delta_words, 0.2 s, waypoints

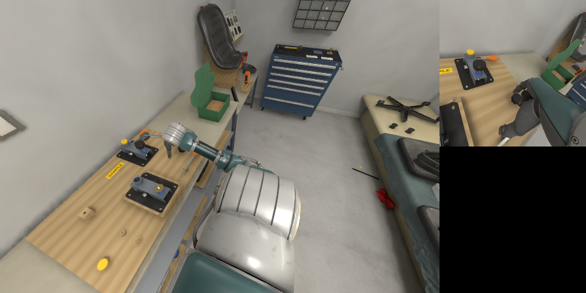R -252 554 471, -25 97 -4, -26 -3 97, 54, tips 15 -1 124, 15 94 126, 7 43 74, -10 40 65, -21 39 59. Base. Head -68 49. Camera 750, 0 75 66, 100 0 0

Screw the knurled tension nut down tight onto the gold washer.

R right 5 down 3 away 53 tipaway 2 ccw 7 tipright 4t500500500i500500500m500500500r500500501l500500500 B500500500
